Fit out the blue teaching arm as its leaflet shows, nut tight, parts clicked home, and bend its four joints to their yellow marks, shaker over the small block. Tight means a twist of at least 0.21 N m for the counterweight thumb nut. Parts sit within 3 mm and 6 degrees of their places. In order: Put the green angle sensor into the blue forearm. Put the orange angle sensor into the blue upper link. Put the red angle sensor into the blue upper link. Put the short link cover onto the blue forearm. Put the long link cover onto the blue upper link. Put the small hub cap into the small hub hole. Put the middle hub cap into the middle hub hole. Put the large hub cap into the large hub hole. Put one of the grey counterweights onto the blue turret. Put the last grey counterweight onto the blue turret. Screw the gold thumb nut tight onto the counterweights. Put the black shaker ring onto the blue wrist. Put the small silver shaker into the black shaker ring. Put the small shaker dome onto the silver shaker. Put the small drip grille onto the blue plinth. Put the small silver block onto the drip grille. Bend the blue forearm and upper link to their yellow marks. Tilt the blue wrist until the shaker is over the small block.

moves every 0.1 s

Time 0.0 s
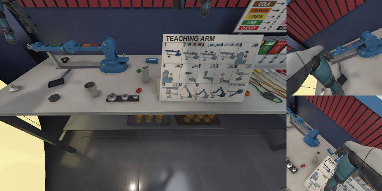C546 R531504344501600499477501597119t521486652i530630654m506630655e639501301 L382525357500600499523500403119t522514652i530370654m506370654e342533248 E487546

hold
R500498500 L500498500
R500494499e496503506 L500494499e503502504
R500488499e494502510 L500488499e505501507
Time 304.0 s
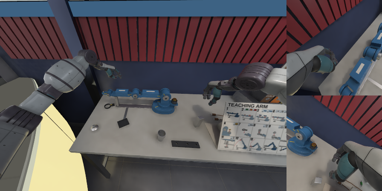C538 R600599362500600500506500600037t521529653i530586654m505587654e666535241 L434601420508600495451499413000t544404617i540363649m507450580e369581303 E503539

L465499456502501501500
L463499453502501501500
L463500453501501501500e458492452
L464502453501502501500e459487449
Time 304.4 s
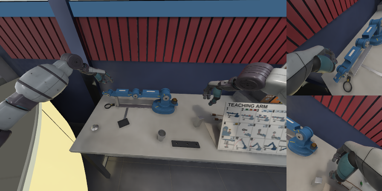C538 R600599362500600500506500600037t521529653i530586654m505587654e667535242 L420601402506600499450502414000t544404617i540363649m507450580e353580285 E503539

L464505454501502501500
L465515456501501501500
L469527460501501501500
L476540469502502501500
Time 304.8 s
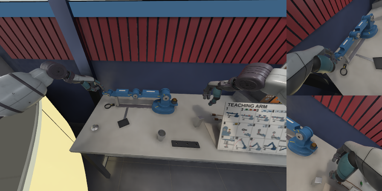C538 R600599362500600500506500600037t521529653i530586654m505587654e667535242 L406607384504600501448503415000t544404617i540363649m507450580e338574263 E503539

L484549479502502502500
L492556489501501502500
L497558496501501501500
L499554500502501501500e502512495
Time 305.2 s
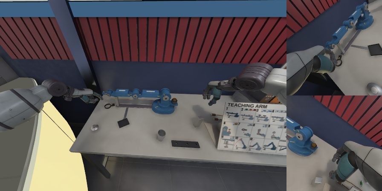C538 R600599362500600500506500600037t521529653i530586654m505587654e666535242 L401629378502600504446504416000t544404617i540363649m507450580e335575254 E503539

L500548503502501501500e504513500
L501540509502501501500
L502534516
L501524523501500501500
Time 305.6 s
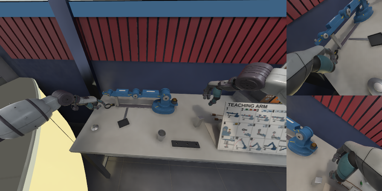C538 R600599362500600500506500600037t521529653i530586654m505587654e667535242 L401646382501600506445506417000t544404617i540363649m507450580e338582256 E503539

L502516524
L501507515
L501502505
hold
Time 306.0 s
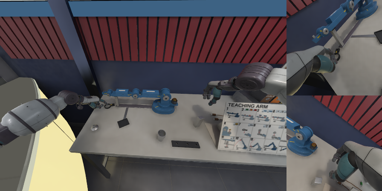C538 R600599362500600500506500600037t521529653i530586654m505587654e666535242 L402650388501600506445506417000t544404617i540363649m507450580e342587260 E503539

hold
hold
L500506501
L501512502
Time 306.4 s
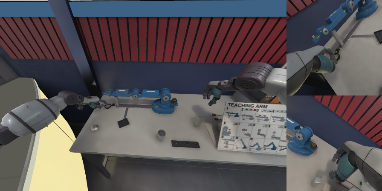C538 R600599362500600500506500600037t521529653i530586654m505587654e666535242 L402651388500600507445506417000t544404617i540363649m507450580e342588260 E503539

L501513500
L500508499
L499504494
L498502490
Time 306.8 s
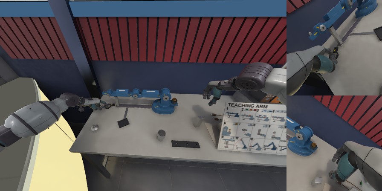C538 R600599362500600500506500600037t521529653i530586654m505587654e666535242 L402655387500600507445506417000t544404617i540363649m507450580e342589260 E503539

L497500485
L496499482
L494500478
L494501474
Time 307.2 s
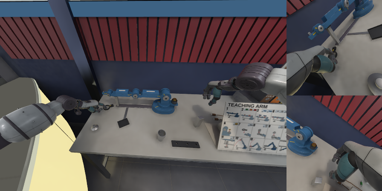C538 R600599362500600500506500600037t521529653i530586654m505587654e666535242 L400655380500600507445506417000t544404617i540363649m507450580e338585254 E503539

L492500472
L491500473
L489500475
L487500478
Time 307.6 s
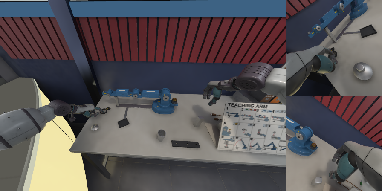C538 R600599362500600500506500600037t521529653i530586654m505587654e666535242 L397655369500600507445506417000t544404617i540363649m507450580e333576245 E503539

L483500482
L482500485
L484500488
L489498491
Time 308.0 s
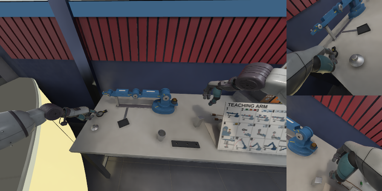C538 R600599362500600500506500600037t521529653i530586654m505587654e666535242 L390654363500600507445506417000t544404617i540363649m507450580e329567240 E503539

L495493496
L499487500
L502480501
L502477501
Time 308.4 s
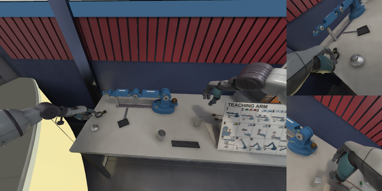C538 R600599362500600500506500600037t521529653i530586654m505587654e666535242 L389650361501600506445506417000t544404617i540363649m507450580e328563239 E503539

L501483501
hold
L500500500
hold
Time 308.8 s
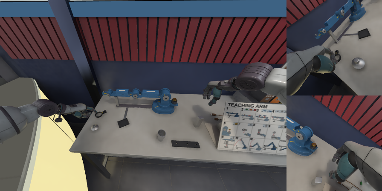C538 R600599362500600500506500600037t521529653i530586654m505587654e666535242 L389645362501600506445506417000t544404617i540363649m507450580e328561239 E503539

hold
hold
Lt500502503i500501501m500500501
Lt498518518i497502502m500501515
Lt492551536i493508504m500487549
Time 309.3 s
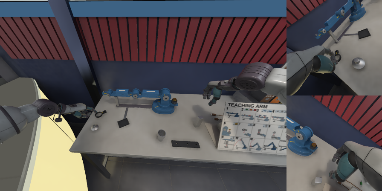C538 R600599362500600500506500600037t521529653i530586654m505587654e666535242 L389645362501600506445506417000t544409623i539364650m507451584e328561239 E503539

Lt487579534i492509504m499448568
Lt481585516i494504503m499423553
Lt485551502m499437522
Lt491527496
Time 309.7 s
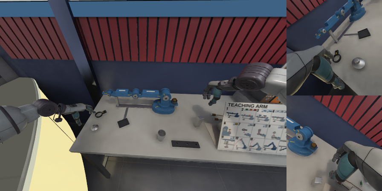C538 R600599362500600500506500600037t521529653i530586654m505587654e666535242 L389645362501600506445506417103t525500656i531371654m506381655e328561238 E503539

Lt496514496m499488499
hold
Lm500497500
hold
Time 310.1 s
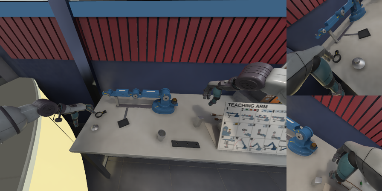C538 R600599362500600500506500600037t521529653i530586654m505587654e666535242 L389645362501600506445506417119t522513652i530373654m506370655e328561238 E503539

hold
hold
Le499493502
L501500500
Le499491503
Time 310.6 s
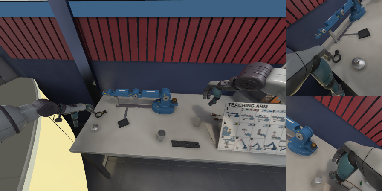C538 R600599362500600500506500600037t521529653i530586654m505587654e666535242 L389645362500600507445506417119t522514652i530373654m506370655e328560239 E503539

hold
Le499490502
L500501500
Le500494503
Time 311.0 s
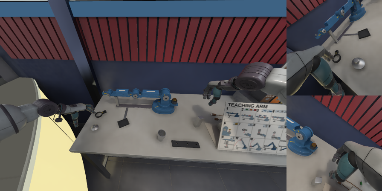C538 R600599362500600500506500600037t521529653i530586654m505587654e666535242 L389645362500600507445506416119t522514652i530373654m506370655e328557240 E503539

hold
Le500494503
hold
Le500493503
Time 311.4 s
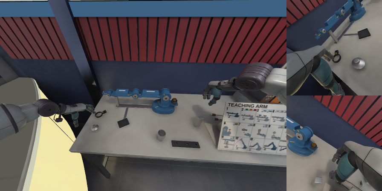C538 R600599362500600500506500600037t521529653i530586654m505587654e666535242 L389645362501600507445506417119t522514652i530373654m506370655e327555241 E503539

hold
L500499501e500494503
Le500495503
hold
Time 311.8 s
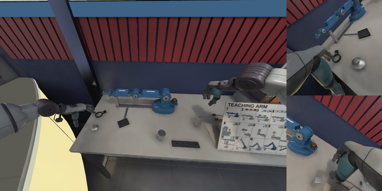C538 R600599362500600500506500600037t521529653i530586654m505587654e666535242 L389645362501600506445506417119t522514652i530373654m506370655e327553242 E503539

hold
Le500495502
hold
hold
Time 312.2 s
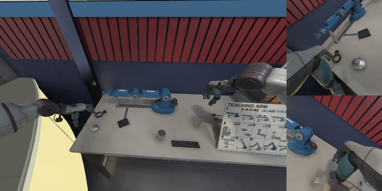C538 R600599362500600500506500600037t521529653i530586654m505587654e666535242 L389645362501600507445506416119t522514652i530373654m506370655e327551243 E503539

Le500496502
hold
Le500493503
hold
